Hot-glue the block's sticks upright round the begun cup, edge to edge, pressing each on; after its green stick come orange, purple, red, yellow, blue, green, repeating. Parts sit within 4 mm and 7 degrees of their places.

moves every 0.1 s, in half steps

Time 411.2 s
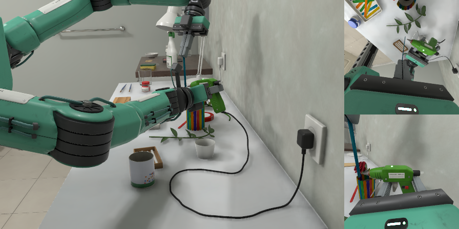C518 R535566511570502572567463436056e462553385 L511542523471585456583500444001e436488572

L502502496499498503500
L508506493
L508508493501500502500
L503506494
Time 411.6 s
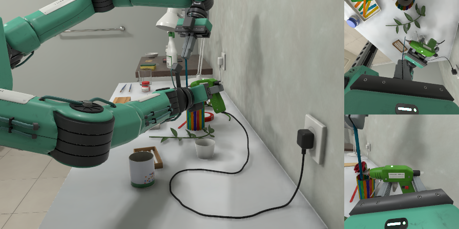C518 R535566511570502572567463436056e462553385 L513543523469584456583501444001e438489571

L498504497
L497500499500500500500
L497498499
R497496499500500500490
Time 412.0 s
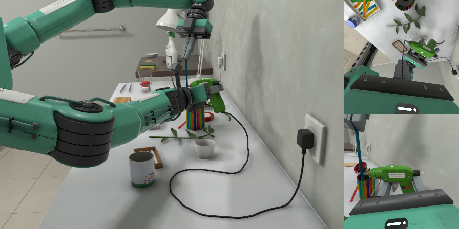C518 R535566511570502572567463436055e462553385 L513544523469584456583501444001e439490570

hold
hold
hold
R498496497500500500503 L498500497
L498508497
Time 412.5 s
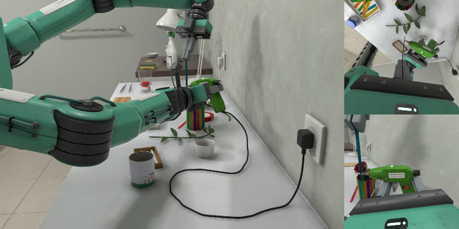C518 R535566511570502572567463436056e462553385 L513544523469584456583501444001e439490570

L497518499
L497526499
L497528499
L496524498
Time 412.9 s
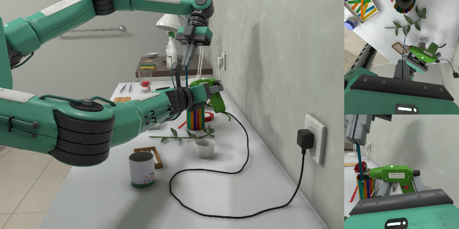C518 R535566511570502572567463436055e462553385 L513550523469584456583501444001e439492571

L498518497
L498510497
hold
hold
